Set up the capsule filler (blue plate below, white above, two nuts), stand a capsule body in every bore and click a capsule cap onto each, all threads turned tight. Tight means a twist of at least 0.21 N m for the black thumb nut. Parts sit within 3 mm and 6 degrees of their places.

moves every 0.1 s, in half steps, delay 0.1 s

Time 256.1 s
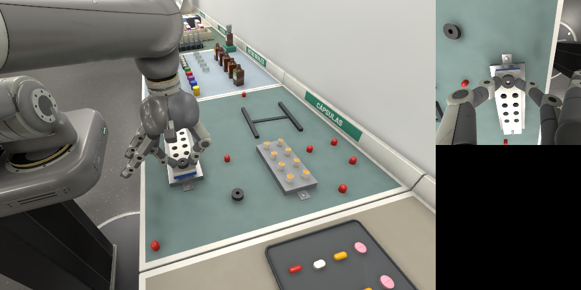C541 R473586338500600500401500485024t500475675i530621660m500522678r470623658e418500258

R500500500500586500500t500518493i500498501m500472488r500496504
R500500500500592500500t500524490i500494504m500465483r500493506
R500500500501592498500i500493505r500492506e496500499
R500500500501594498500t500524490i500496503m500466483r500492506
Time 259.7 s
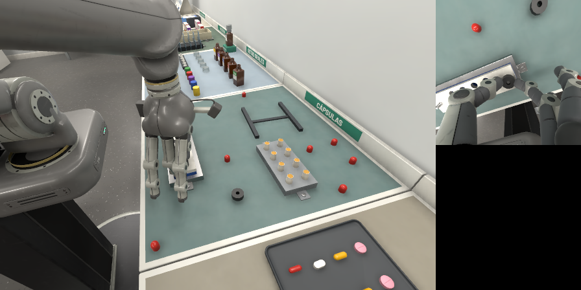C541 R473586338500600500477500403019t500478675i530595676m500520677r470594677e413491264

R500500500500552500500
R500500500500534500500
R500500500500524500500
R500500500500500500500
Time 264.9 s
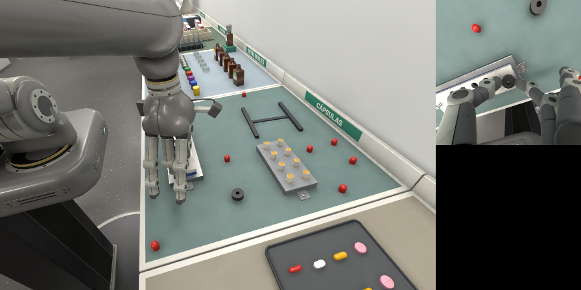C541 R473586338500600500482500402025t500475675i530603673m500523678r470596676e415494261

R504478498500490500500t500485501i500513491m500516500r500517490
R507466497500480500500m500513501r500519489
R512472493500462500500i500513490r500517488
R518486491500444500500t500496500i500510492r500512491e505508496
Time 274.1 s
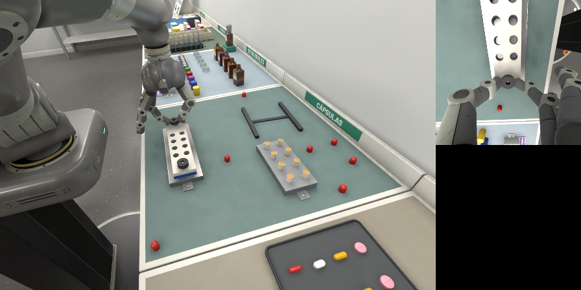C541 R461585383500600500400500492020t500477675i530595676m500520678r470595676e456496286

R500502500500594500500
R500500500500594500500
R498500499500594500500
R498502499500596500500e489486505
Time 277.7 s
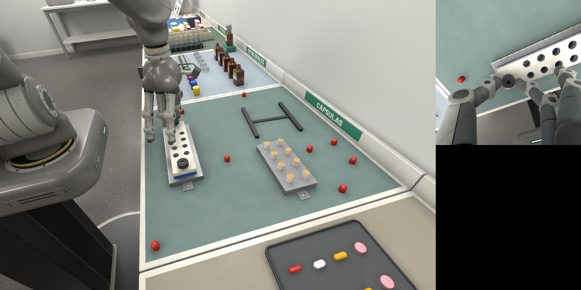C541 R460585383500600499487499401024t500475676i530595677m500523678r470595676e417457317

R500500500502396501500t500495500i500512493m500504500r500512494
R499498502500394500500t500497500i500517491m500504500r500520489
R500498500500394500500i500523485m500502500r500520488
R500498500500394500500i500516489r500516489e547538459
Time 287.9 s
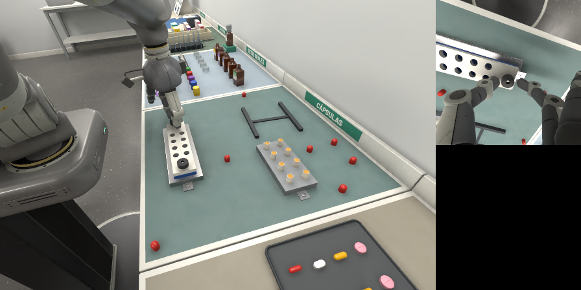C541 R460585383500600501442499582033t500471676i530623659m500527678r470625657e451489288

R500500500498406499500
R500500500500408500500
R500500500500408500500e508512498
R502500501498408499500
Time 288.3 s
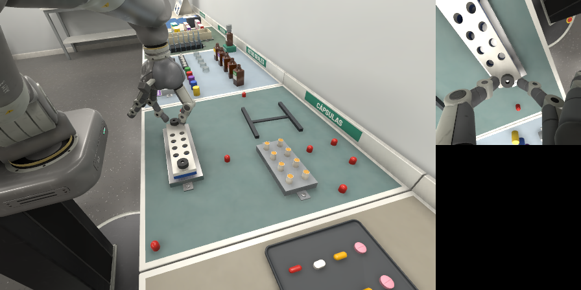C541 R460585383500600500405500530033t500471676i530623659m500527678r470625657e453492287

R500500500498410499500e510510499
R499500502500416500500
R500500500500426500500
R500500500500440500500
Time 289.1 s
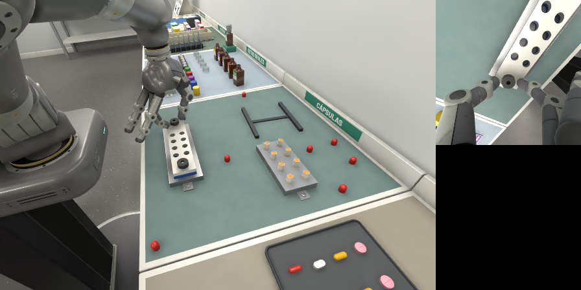C541 R461586383500600500428500431033t500471676i530623659m500527678r470625657e456495286

hold
hold
R500500500500508500500t500504500i500502498m500496500
R500500500500518500500t500511500m500489500
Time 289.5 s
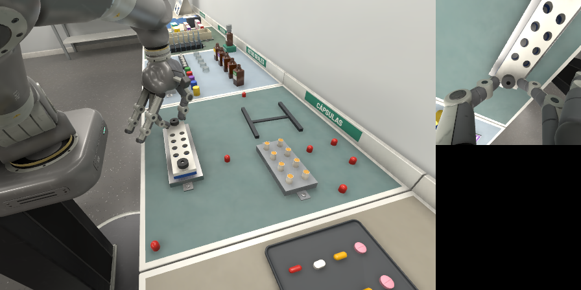C541 R461586383500600500429500430033t500471676i530623659m500527678r470625657e456496286

R500500500500534500500t500503500i500501499m500495499
R500500500500550500500t500502500i500502498m500498500
R500500500500572500500t500503499m500494498e476466511
R500500500500590500500t500509497i500499501m500486495r500496503
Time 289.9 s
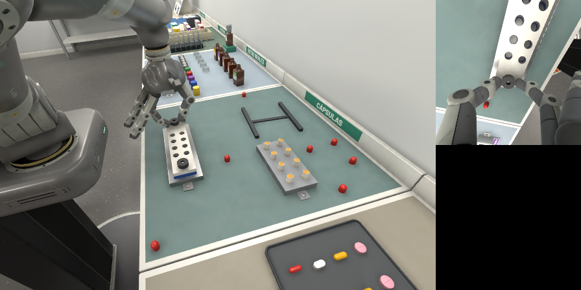C541 R461586383500600500410500456024t500475676i530622660m500522678r470625657e456495287

R500500500500596500500t500514495i500495504m500479492r500492507
R500500500500596500500i500492506r500492506
R500498500500598500500i500491507r500492506
R498498499500598500500i500492506r500492506
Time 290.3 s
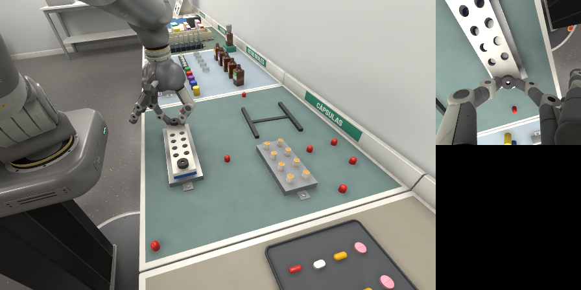C541 R461586383500600500402500520021t500476675i530617664m500521677r470618663e451488289

R498498499500596500500i500492505r500492505e488486504
R498498499500596500500i500496502r500492505
R498498499500598500500i500497502r500492505
R497498501500598500500i500494503r500492505
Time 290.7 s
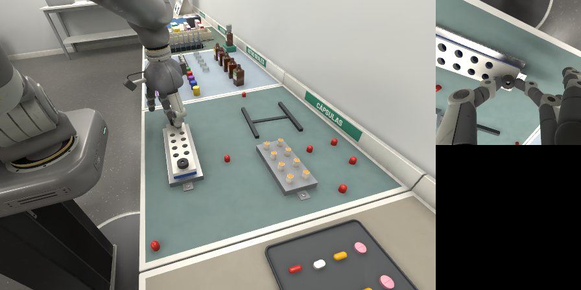C541 R461586383500600500451500587021t500476676i530607670m500520677r470607670e448484291

R497500501500596500500r500492504
R498498499500596500500i500496502e480480508
R497498501500598500500i500496502r500496502
R497500501502600501500i500495502r500496502
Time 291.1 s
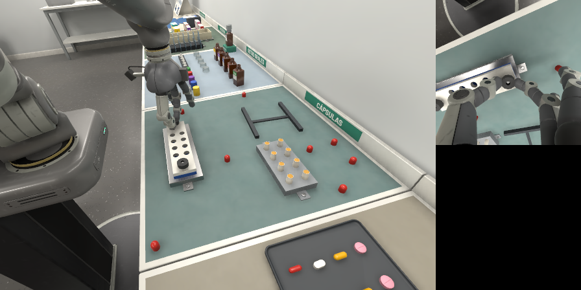C541 R461586383500600500515500599021t500476676i530601673m500520677r470599675e443478294

R497498501500600500500
R497498501500600500500
R496500502500602500500i500498501e470470521
R497498501501604498500
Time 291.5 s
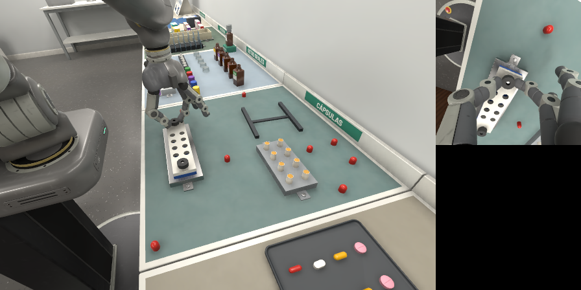C541 R461586382500600500585500552021t500476675i530596676m500520678r470595676e437471298

R497498501500606500500
R498498503500606500500
R498500503502606501500
R499498502503608499500e457470539
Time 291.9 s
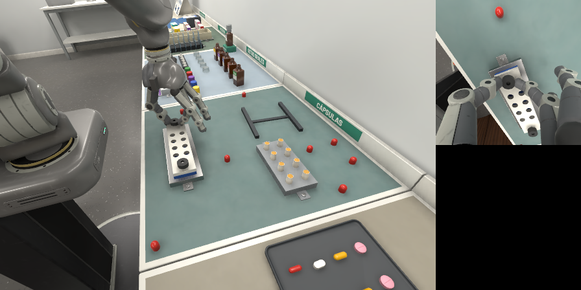C541 R461586382500600499599500483021t500477675i530595676m500521678r470595676e428464306

R499498502500606500500
R499500502500606500500
R499498502500608500500
R499498502500606500500
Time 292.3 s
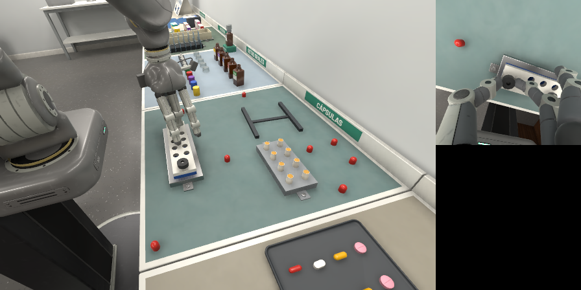C541 R461586382500600500544500410021t500477675i530595676m500521678r470595676e418457317

R501500503500602500500
R499500502501588498500
R500498500501568498500
R500498500500542500500
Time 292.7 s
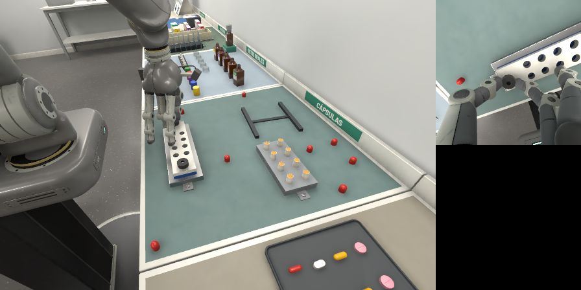C541 R460586383500600500473500404021t500477675i530595676m500521678r470595676e409453329

R500500500500516500500
hold
hold
R500498500500492500500t500509497m500486495
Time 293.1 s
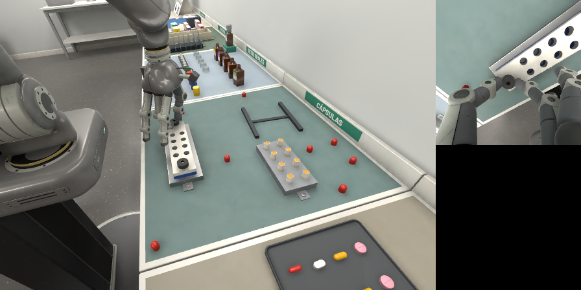C541 R461586383500600500461500408021t500477675i530595676m500521678r470595676e407452331

R500498500500482500500t500502499m500496499
R500496500502474501500t500499500m500501500
R500492500502462501500t500498500m500502500
R500494500500432500500t500497500m500503500
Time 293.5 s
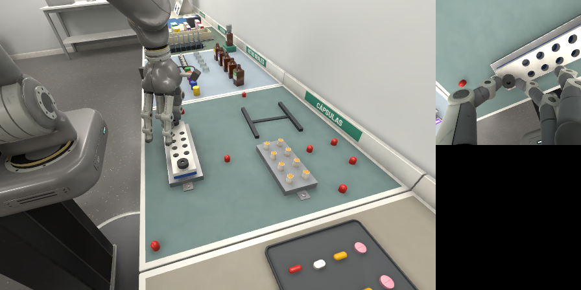C541 R460586383500600500472500404023t500476675i530595676m500522678r470595676e408453328

R500498500500406500500t500496500m500503500
R500498500500396500500
R500498500500394500500
R500500500500394500500i500508496m500501500r500508496
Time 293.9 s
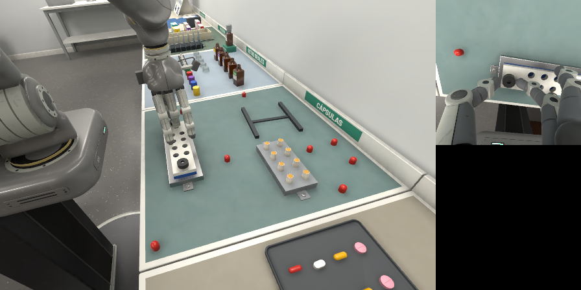C541 R460585383500600500546500411030t500472676i530595676m500526678r470595676e416456318

R500500500500392500500t500499500i500517491m500501500r500517491
R500500500500394500500t500499500i500523486r500517490
R500500500500394500500t500499500i500516489m500501500r500516490
R500500500500394500500i500512491r500512491
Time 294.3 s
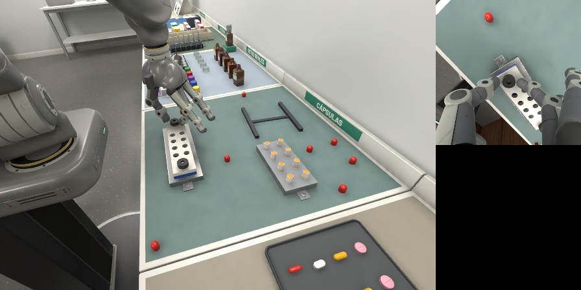C541 R460585383500600500597500475032t500471676i530614666m500527678r470611668e426463307

R500500500498394499500t500499500i500508493r500511491e544538462
R500500500498396499500r500507494
R500500500500398500500i500502498
R500498500499398502500i500505496r500502498
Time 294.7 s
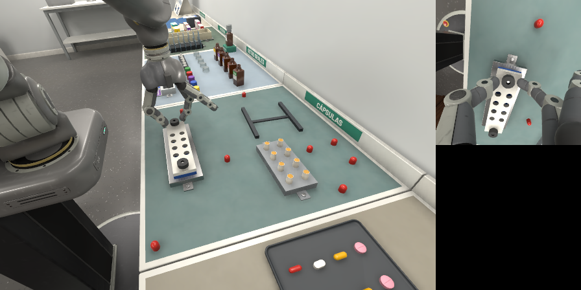C541 R461585383500600500584499554034t500470676i530621661m500527678r470623659e436471298

R498498499499398502500i500505496
R500500500500400500500r500501499
R500500500500402500500
R500500500500404500500
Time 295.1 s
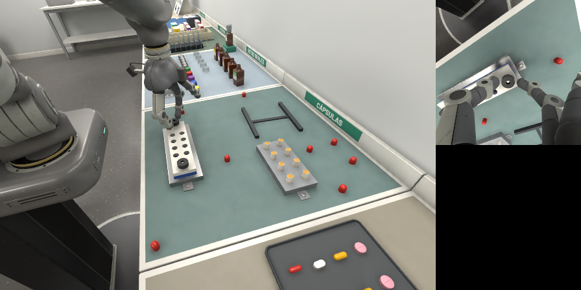C541 R461585383500600500530500595034t500470676i530624657m500527678r470624657e442478293

R500500500498404499500e525526488
R500500500498404499500
R500500500500404500500
R500500500500404500500
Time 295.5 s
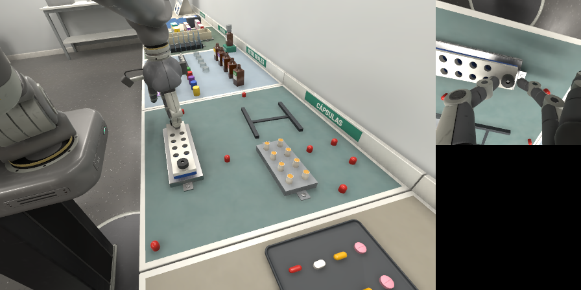C541 R461585383500600500457500590034t500470676i530623658m500527678r470625657e447484290

R500500500500402500500
R500500500500402500500
R499500502500404500500e516520494
R500500500500404500500
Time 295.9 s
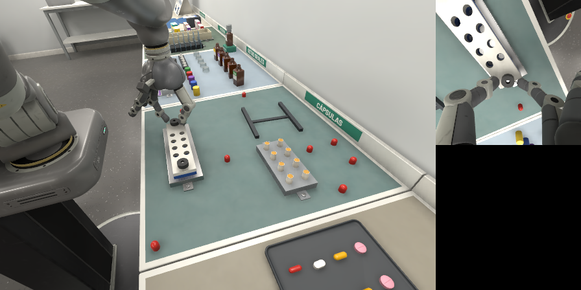C541 R461585383500600500404500527034t500470676i530623658m500527678r470625657e450487288

R500500500500408500500
R500500500498414499500
R500504500498434499500e512512501
R500508500500458500500
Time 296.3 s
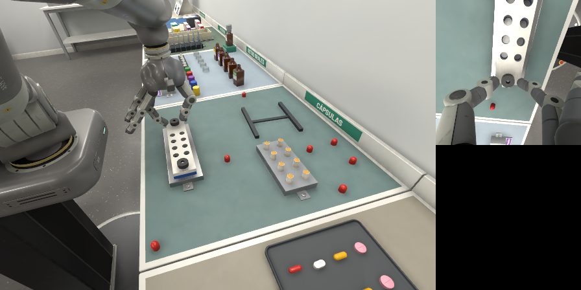C541 R460585383500600500406500465034t500470676i530623658m500527678r470625657e453491288

R500506500500480500500
R500502500500494500500
hold
R500500500
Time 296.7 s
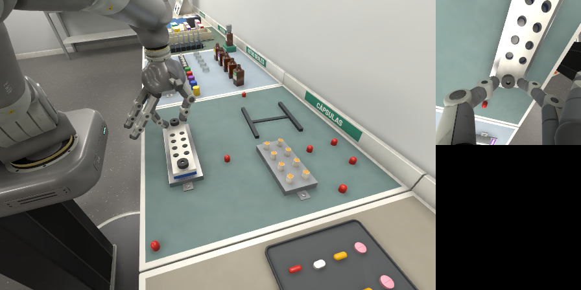C541 R461586383500600500415500447034t500470676i530623658m500527678r470625657e454492287

Rt500502500m500497500
R500500500500506500500t500511500m500489500
R500500500500516500500t500502500i500501499m500495499r500499501
R500500500500530500500t500501500m500498500r500501500
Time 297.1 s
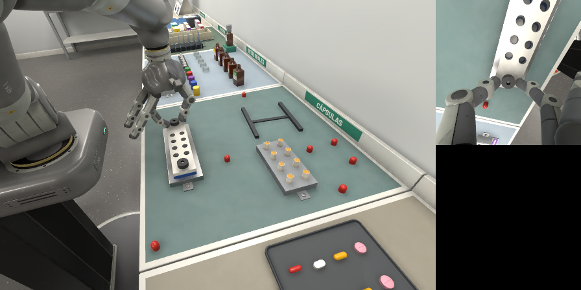C541 R461586383500600500413500450024t500475676i530623658m500522679r470625657e454492287

R500500500500546500500t500502499m500495498r500500501
R500500500500566500500t500509498i500499501m500486496r500495504
R500500500500584500500t500514496i500495504m500479493r500493506e493490503
R500498500500592500500t500514495i500491507m500478491r500492506
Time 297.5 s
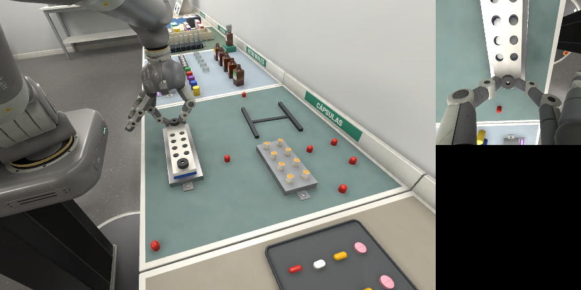C541 R460586383500600500400500491022t500475676i530622660m500521678r470622659e453490288

R500498500500596500500t500514495i500491507r500492506
R500498500500598500500i500492506r500492506e489486505
R500498500500598500500i500492505m500479492r500492505
R500498500500596500500i500493505r500492505
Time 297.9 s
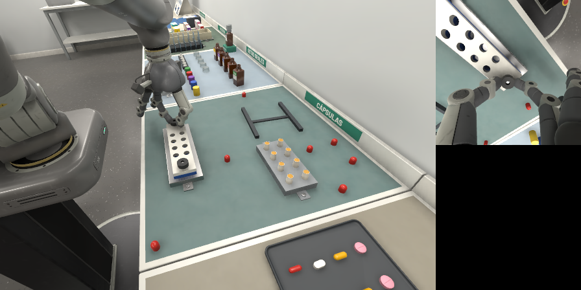C541 R461586383500600500421500561021t500476676i530612668m500520678r470613666e451487289

R498498499501596498500i500493504r500492505e482482505
R498498499500598500500i500494503r500492505
R498498499500596500500i500498501r500492505
R498498499500598500500i500496502r500492504e482480509
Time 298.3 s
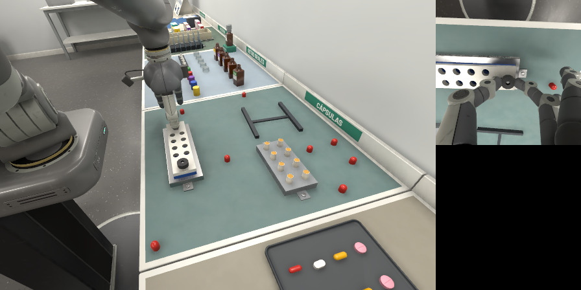C541 R461586383500600500484500599021t500476676i530603673m500520678r470603672e447483291

R498498499500598500500i500495502
R497498501500596500500i500496502
R497498501500598500500i500496502r500497501
R497498501502600501500i500496502e476474515
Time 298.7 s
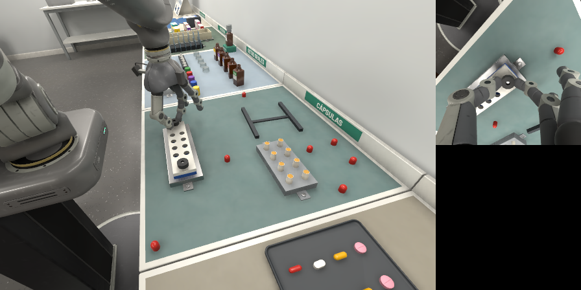C541 R461586383500600500548500588021t500476676i530599675m500520678r470596676e443477294

R497498501502600501500
R497498501500602500500
R496498502500604500500e466470526
R497498501500606500500
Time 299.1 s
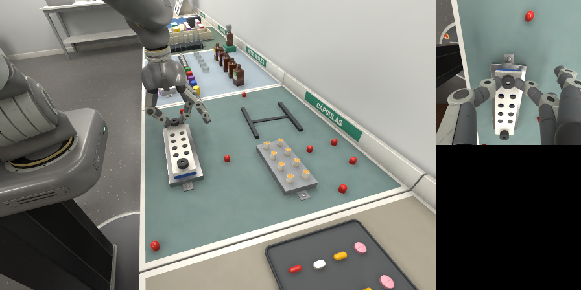C541 R461586382500600500598500518021t500476676i530595676m500521678r470594676e436470299

R497498501500606500500
R498498503500606500500
R499498502502606501500e457470539
R499498502503606499500
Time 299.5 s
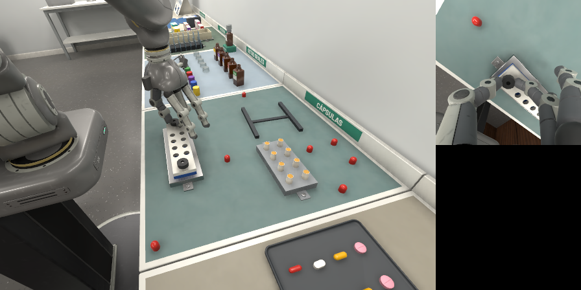C541 R461586382500600499586500448021t500477676i530595676m500521678r470594676e427463308

R499498502501608498500
R498498503500608500500e454474551
R499498502500596500500
R499498502502574501500
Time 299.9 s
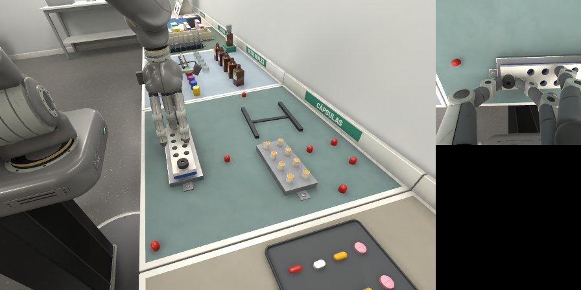C541 R460586382500600500519499402021t500477675i530595676m500521679r470594676e416456319

R499498502502556501500
R502498501500548500500
R499498502500540500500
R499498502501520498500
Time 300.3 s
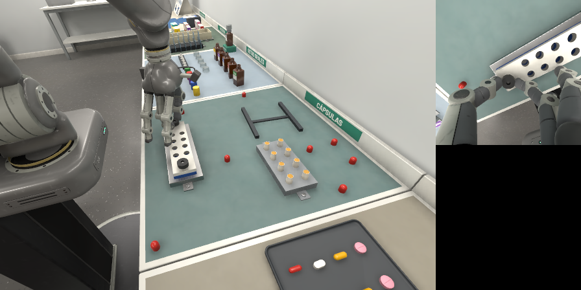C541 R461586383500600499466499406021t500477676i530595676m500521679r470594676e410454326

hold
hold
R500498500500492500500t500510496m500481492
R500496500502482501500t500504498m500492497
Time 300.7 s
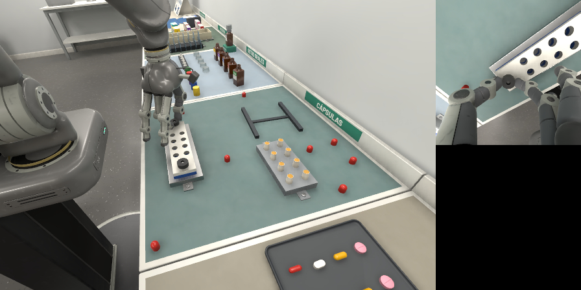C541 R461586383500600500462500408021t500477676i530595676m500521678r470594676e409453327

R499494502502472501500t500499500m500501500
R502492501500460500500t500498500m500502500
R502492501500432500500t500497500m500503500
R500496500500406500500t500496500m500503500
